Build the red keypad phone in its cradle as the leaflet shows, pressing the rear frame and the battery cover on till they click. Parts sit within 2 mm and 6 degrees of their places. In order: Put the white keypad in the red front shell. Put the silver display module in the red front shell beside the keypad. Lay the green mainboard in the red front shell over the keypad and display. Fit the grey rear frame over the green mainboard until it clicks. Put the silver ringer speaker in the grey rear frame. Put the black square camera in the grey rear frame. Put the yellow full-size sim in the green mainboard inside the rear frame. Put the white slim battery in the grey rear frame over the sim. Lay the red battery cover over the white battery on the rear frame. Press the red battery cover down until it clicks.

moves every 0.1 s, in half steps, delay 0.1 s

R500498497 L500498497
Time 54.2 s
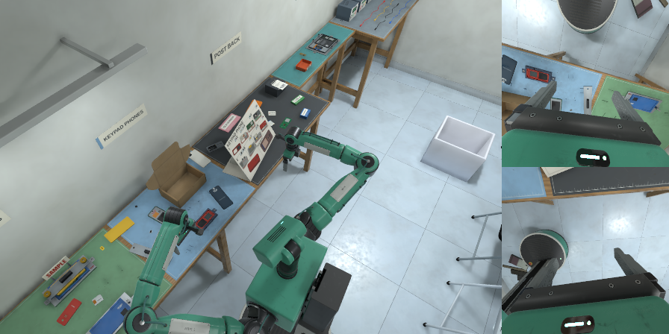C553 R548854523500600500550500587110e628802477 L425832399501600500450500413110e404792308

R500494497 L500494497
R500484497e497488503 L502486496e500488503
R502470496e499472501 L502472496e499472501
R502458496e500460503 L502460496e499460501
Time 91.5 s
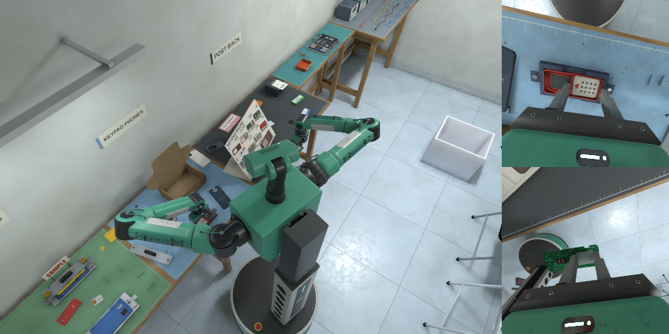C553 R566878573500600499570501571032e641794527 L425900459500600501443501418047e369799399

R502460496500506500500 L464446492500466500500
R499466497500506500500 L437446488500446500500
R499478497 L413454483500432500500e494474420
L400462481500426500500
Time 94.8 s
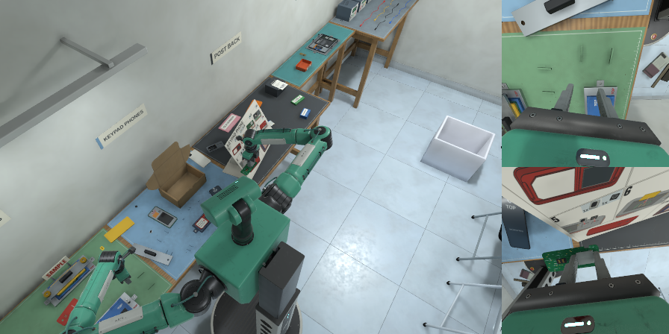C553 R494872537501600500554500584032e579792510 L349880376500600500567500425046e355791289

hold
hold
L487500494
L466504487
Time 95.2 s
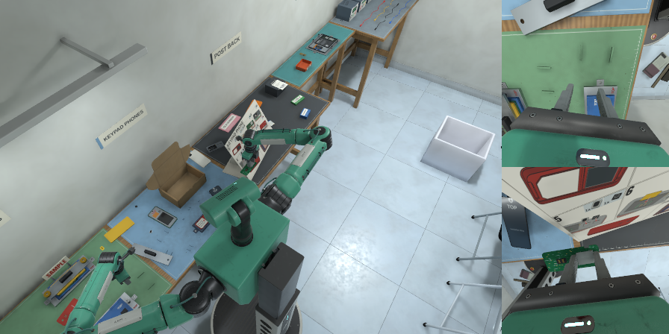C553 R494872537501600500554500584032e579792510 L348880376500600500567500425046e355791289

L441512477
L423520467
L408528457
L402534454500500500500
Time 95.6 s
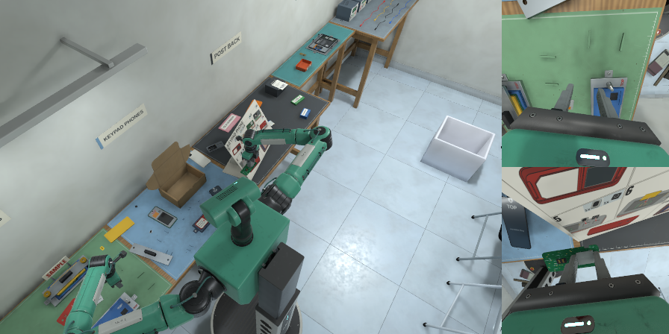C553 R494872536501600500554500584032e579792510 L334884371500600500567500425046e356793286

L408540454e496512507
L421540457e493512515
L439538467
L455534475
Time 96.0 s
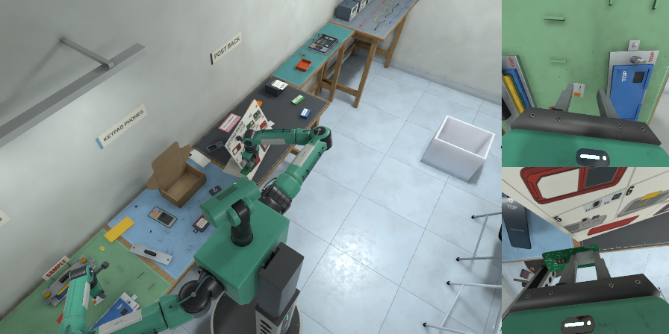C553 R494872536501600500554500584032e579792510 L315893362500600500567500425046e355796288

L476526485
L492518494
L500510497
hold
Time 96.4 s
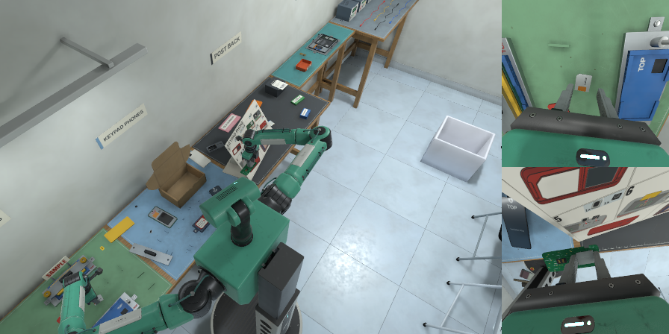C553 R494872536501600500554500584032e579791510 L310898359500600500567500425046e355798289

hold
hold
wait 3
L497512500500498500500
L493528502
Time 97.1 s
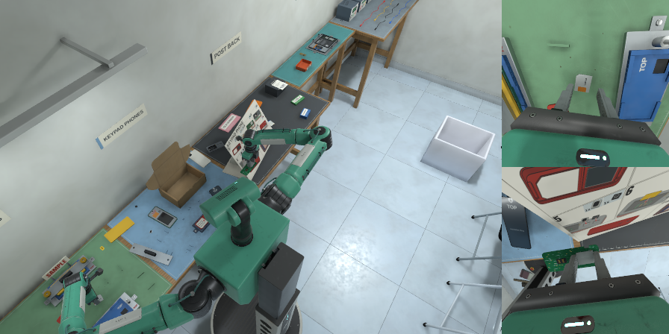C553 R494872536501600500554500584032e579792510 L310899360500600500567500426046e354799290

L494536500
L497534500
L498526499500500500500
L501516498
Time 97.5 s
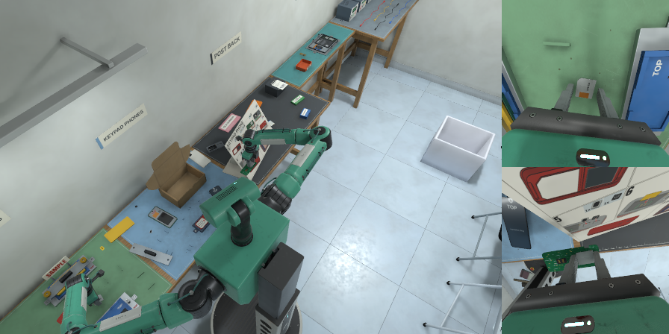C553 R494872536501600500554500584032e579792510 L309907360500600500567500426046e353802293

hold
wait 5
L501498498
hold
L501496498500500500487
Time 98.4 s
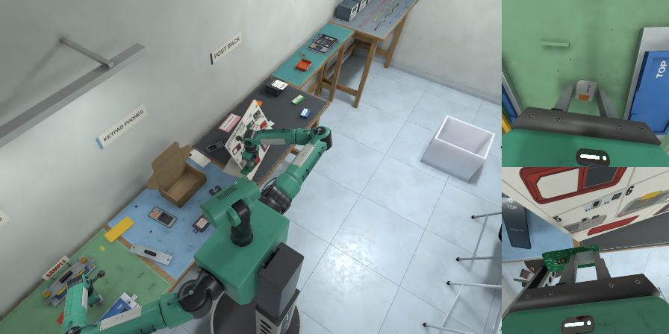C553 R494872536501600500554500584032e579792510 L309907360500600500567500426046e353802293

hold
L501498498
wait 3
L501496498
L501482498
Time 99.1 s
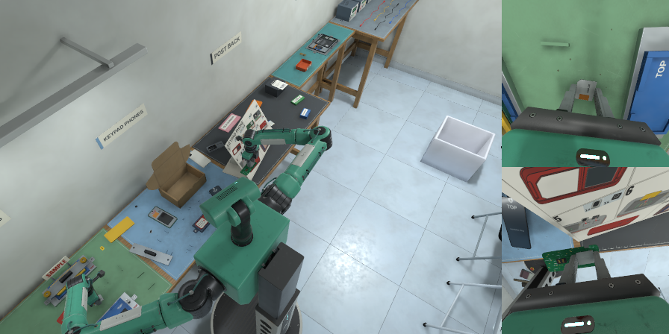C553 R494872536501600500554500584032e579792510 L309907360500600500567500426035e353802293

L506466502
L521446515e501472493
L541432532500498500500
L563434550500496500500
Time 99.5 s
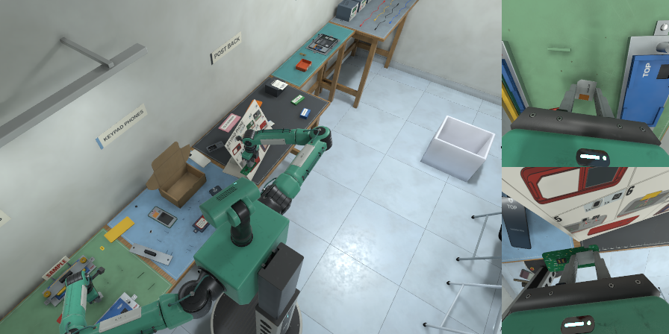C553 R494872536501600500554500584032e579792510 L313897363500600500568500426035e354797291

L582444564
L591458572500496500500
L592466574e485484542
L593474576501496498500e483484551
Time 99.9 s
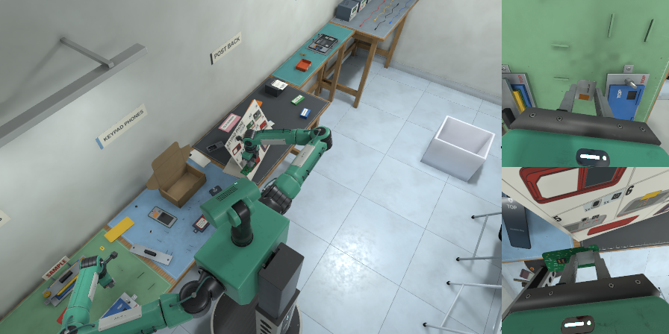C553 R494872536501600500554500584032e579792510 L332887378500600500570500428035e352793295

L596478578501494498500e483484561
L595484577
L593484579500496500500
L595488580500494500500
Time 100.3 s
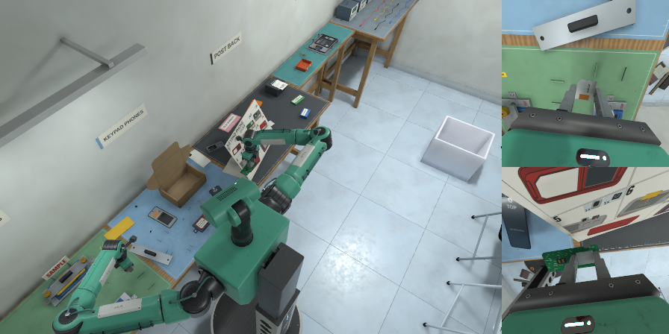C553 R494872537501600500554500584032e579792510 L352883395500600500572500431035e349791309

L596494578
L593496579501496498500e493500601
L592496580501494498500e498498608
L592498580
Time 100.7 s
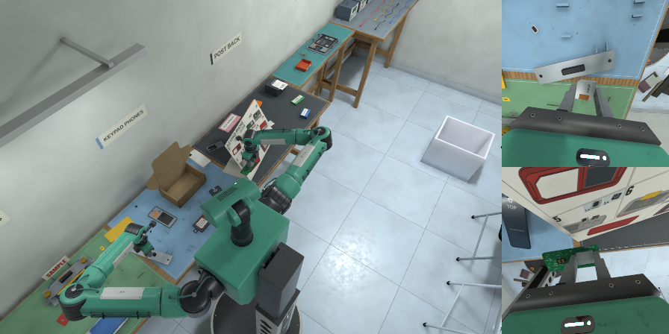C553 R494872537501600500554500584032e579792510 L370883410500600499575499433035e347791325

L591500582503496500500
L591506582501494498500
L591506582500494500500e524514614
L591510582500496500500e533514616
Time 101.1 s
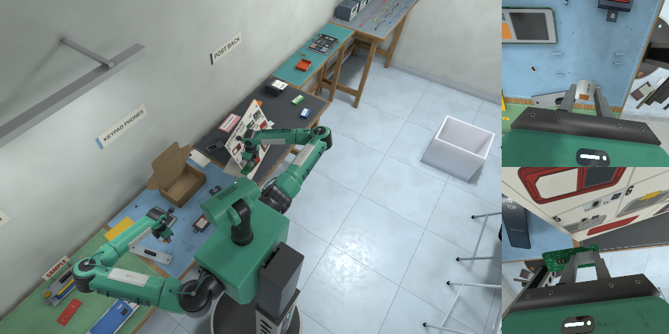C553 R494872537501600500554500584032e579791510 L393884430501600499577499437035e351793355

L590510583503496500500e539518612
L588514582503496500500
L586516581501496498500
L585522582500496500500
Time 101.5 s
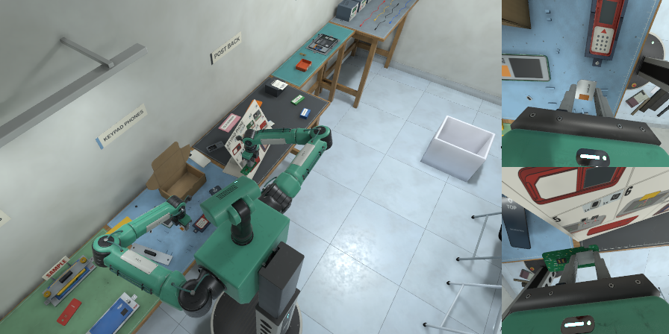C553 R494872537501600500554500584032e579791510 L412887449501600499579499439035e360798378

L582524582502496501500
L576528574503496500500
L565530563
L548532548500498500500
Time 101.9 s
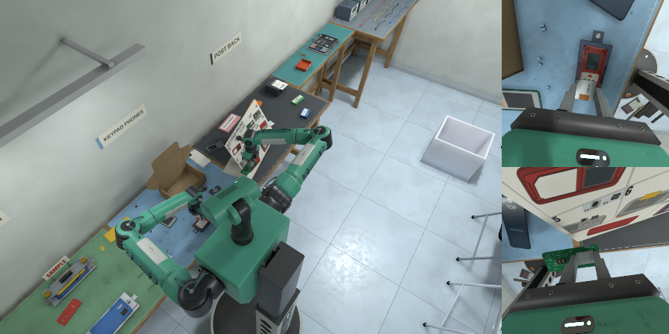C553 R494872537501600499554500584032e579791510 L428893465501600499581499441035e374806396

L533532535
L519526518
L506518505503500500500
L501510498
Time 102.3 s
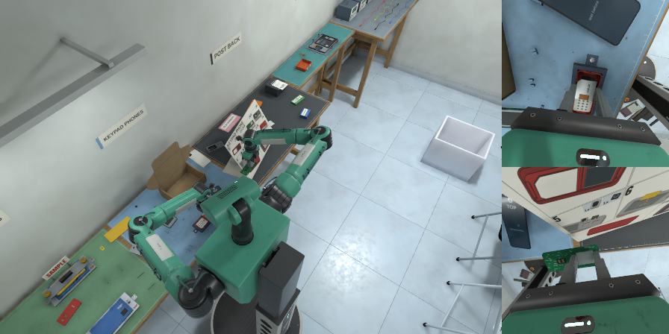C553 R494872537501600500554500584032e579791510 L433899471501600499581499442035e380810401

hold
hold
hold
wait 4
L502504494
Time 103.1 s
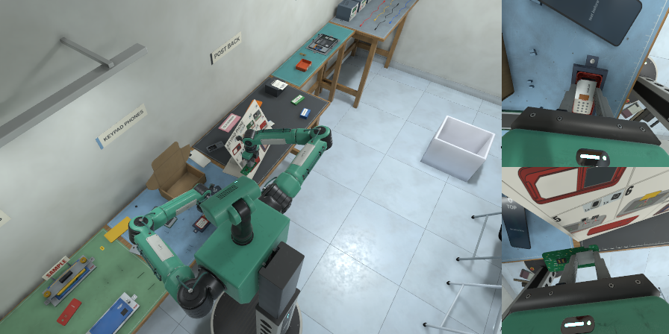C553 R494872537501600500554500584032e579791510 L433900471501600499581499442035e380811401

L505508491
L505510494
L503508497
L500506497
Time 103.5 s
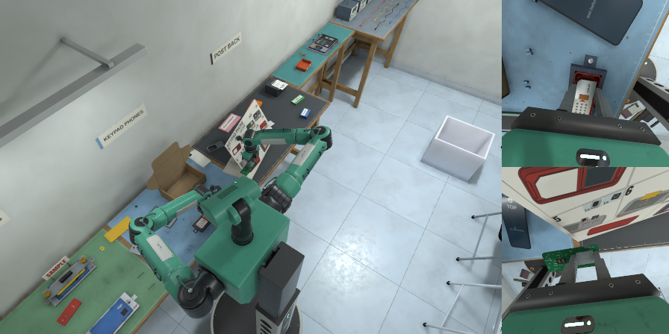C553 R494872537501600500554500584032e579791510 L434902470501600499581499442035e381812401

L500504497
hold
hold
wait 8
L501498496500502500500
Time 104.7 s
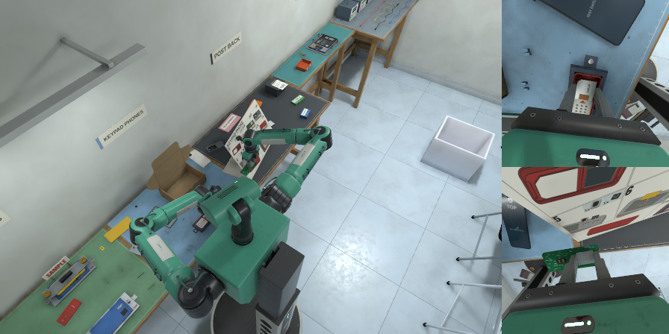C553 R494872537501600500554500584032e579791510 L434903470501600499581499442035e381813401

hold
hold
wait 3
L501498498500498500500
hold
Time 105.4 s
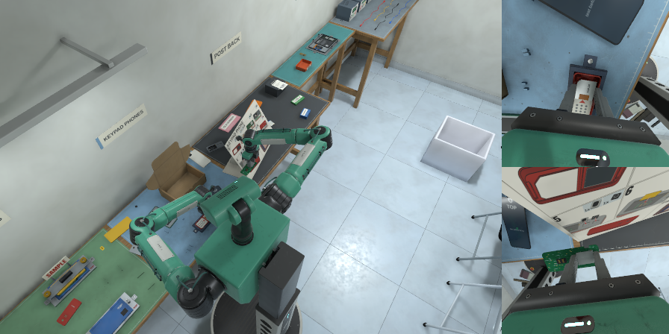C553 R494872537501600500554500584032e579791510 L434903470501600499581499441035e381813401

hold
L500500497
hold
hold
hold
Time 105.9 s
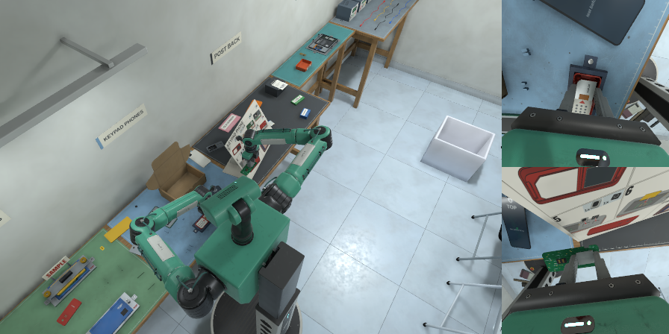C553 R494872537501600500554500584032e579791510 L434903470501600499581499442035e381813401

hold
hold
L500498497500500500508
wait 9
R493500484 L501480496502498501500
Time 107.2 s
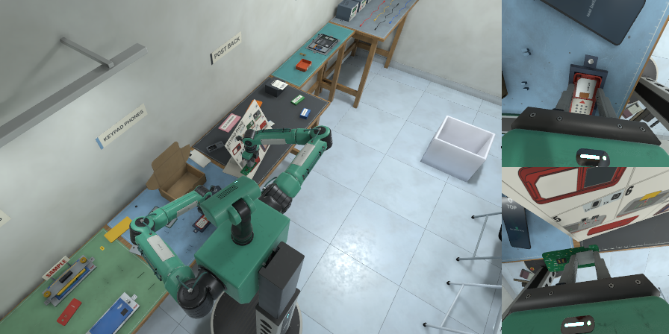C553 R494872537501600500554500584032e579791510 L434903470501600499581499442043e381813401

R486502467 L499460489502494501517
R471506444 L492446460500476500500e468460476
R457512427500502500500 L484442429501456498500e453452460
R443518413 L476446401501438498500e438456437
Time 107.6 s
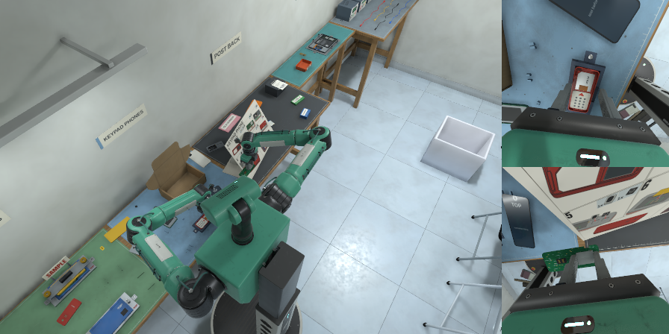C553 R491873531501600499554500584032e578794511 L433896467500600499586499448060e377808399

R434522408502502501500 L470456383500424500500
R427524407 L467464375500418500500
R425526408500502500500 L466472372500416500500
R423526409 L466476370500414500500
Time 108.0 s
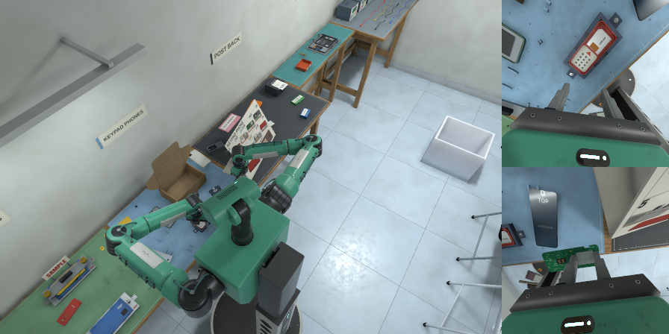C553 R475879509500600500555500583032e565821515 L426886440501600501600499506060e360798377

R422526413500502500500 L466480372500414500500e450488395
R419528413499504502500 L467482378498418499500e456490390
R417528415 L468486389498428499500e465498395
R416528419502502501500 L474492410500442500500e475502408
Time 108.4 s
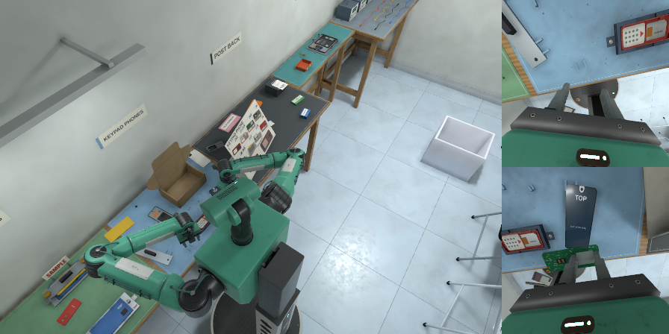C553 R458885491500600499557501582032e544843514 L419882415501600501579499562060e350797354

R418530421502502501500 L480494428499454502500e482502428
R426530427500502500500 L484496450497468500500e490502450
R437530439 L492498469498480499500e494498466
R454532456 L497498485e497500485
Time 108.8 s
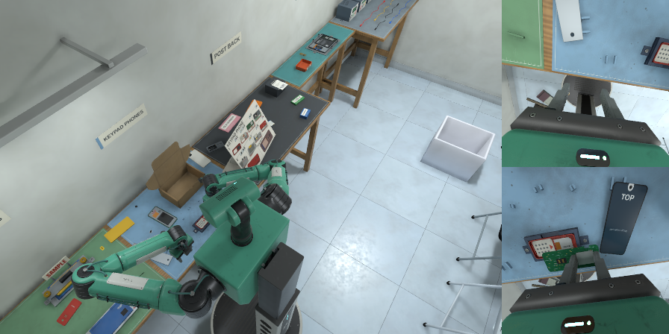C553 R441892476500600500558500581032e523857508 L414881401500600500556500583060e348797342

R469532469 L502498494500498500500
R486526483
R495520493
R500510497
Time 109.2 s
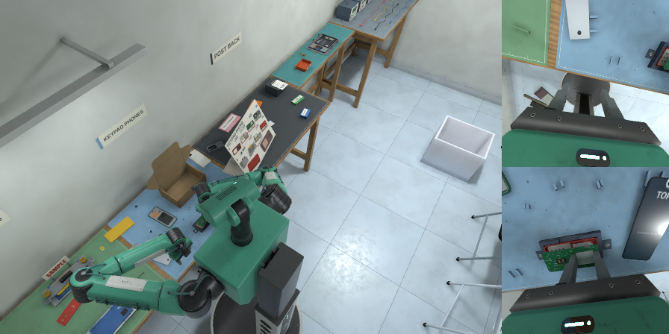C553 R435899470500600500558500581032e518861505 L414881400501600500554500584060e348797341

hold
hold
hold
R501498498500502500500
hold
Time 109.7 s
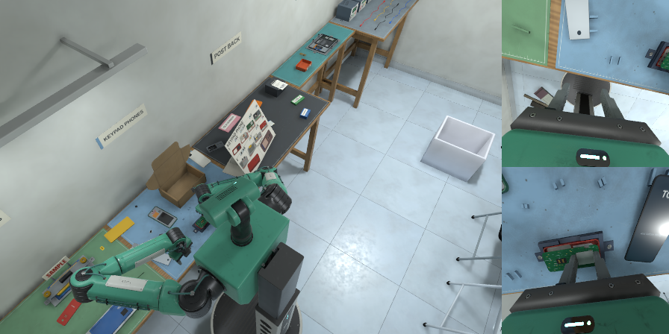C553 R434900470500600500558500581032e518861505 L414881400500600500554500584060e348797341

hold
R502504501
R500512503
R500516503500502500500
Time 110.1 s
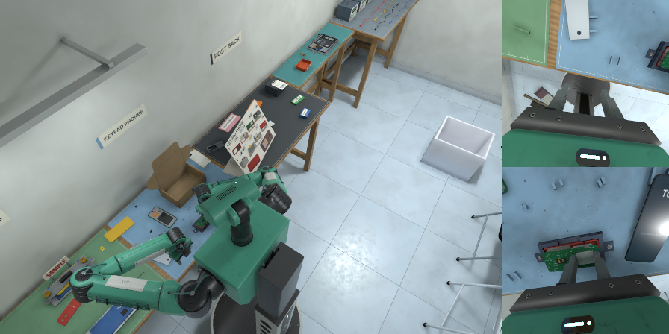C553 R434901471500600500559500581032e519861505 L414881400500600500554500584060e348797341

R500514500
R500508497
R500506497
hold
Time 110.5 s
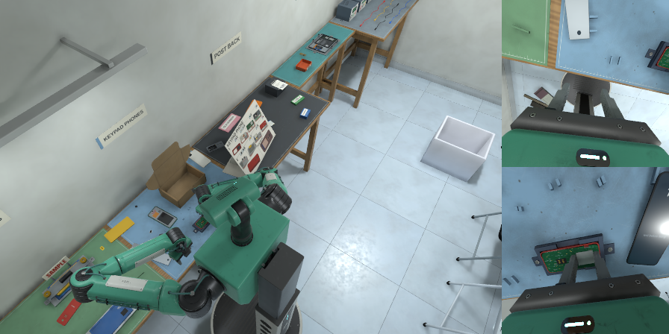C553 R434903471500600500559500580032e519862504 L414881400500600500554500584060e348797341

R501504498
hold
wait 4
R500502500503498505500
R498500499506498508500
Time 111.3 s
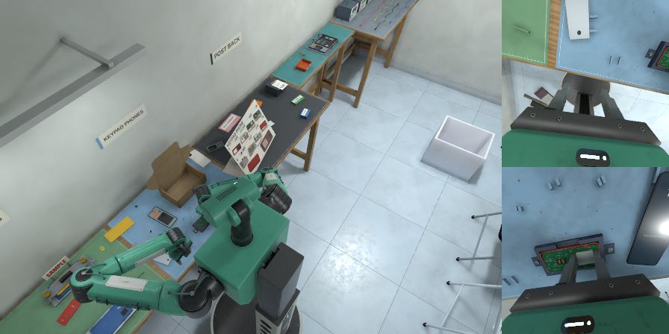C553 R434903471500600500559500580032e519862504 L414881400500600500554500584060e348797341

R500498500506500508500
R500498500503500505500
R500500500
R500504497
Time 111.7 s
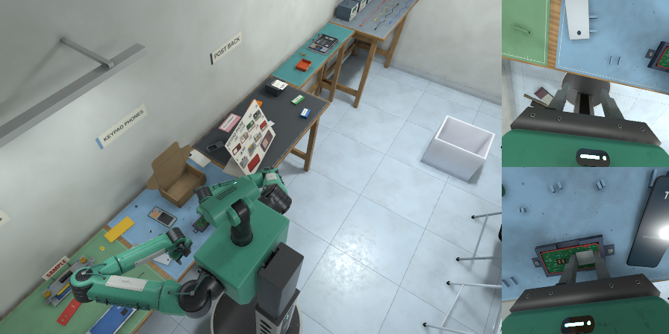C553 R434903471495600503559500581032e520862504 L414881400500600500554500584060e348797341

hold
hold
hold
hold
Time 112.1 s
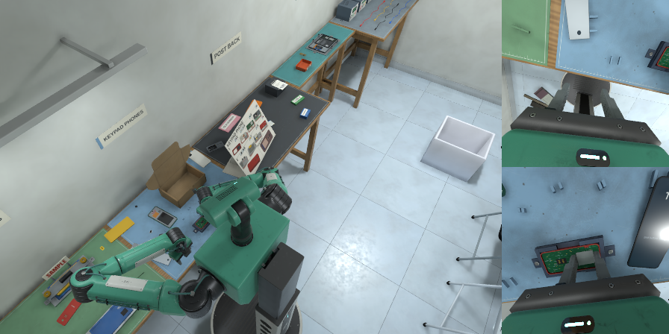C553 R434904471495600504559500581032e520862504 L414881400500600500554500584060e348797341

R501500498
hold
hold
R501498498
hold
hold
R503500497
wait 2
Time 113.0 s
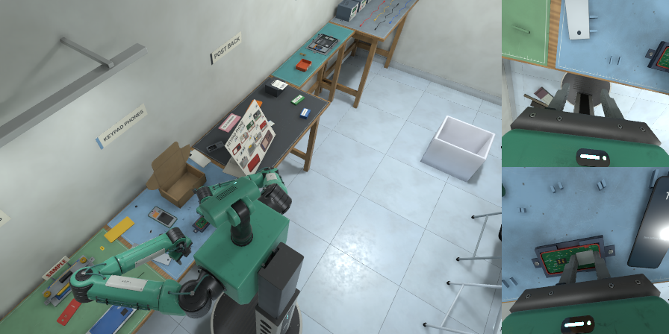C553 R434904471495600503559500581032e520862504 L414881400500600500554500584060e348797341

hold
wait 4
R501500498500500500503
hold
hold
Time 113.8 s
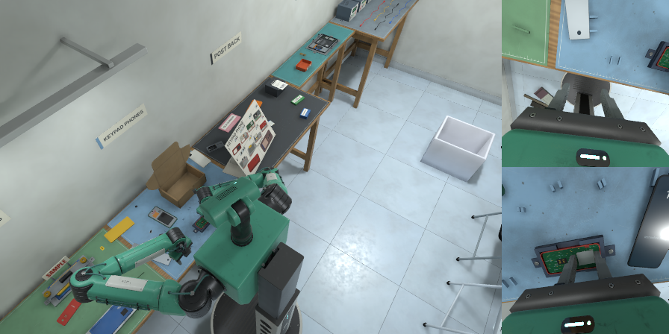C553 R434904471495600503559500581035e520862504 L414881400500600500554500584060e348797341

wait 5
R501482498
R507464498500498500510
R524446494500490500500
R545438490498484499500
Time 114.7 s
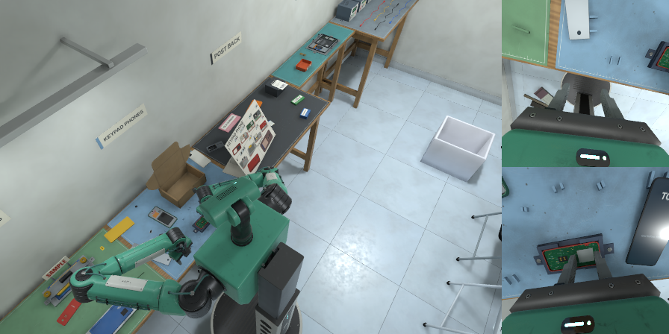C553 R435899471495600503558500582045e521860506 L414881400501600500554500584060e348797341

R563436487498478496500e529452537
R574440484498472496500e534438544
R565450484498474496500e530448533
R551460486498478496500e521456525
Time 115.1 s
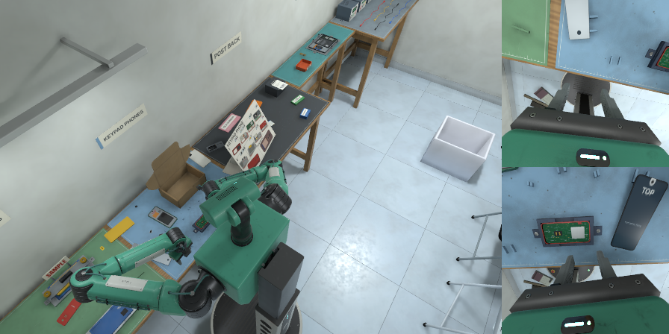C553 R448886468497600501542500591045e528850513 L414881400500600500554500584060e348797341

R535472490498484496500e510460522
R521482494500490497500e504470517
R511490496500496497500e499486507
hold
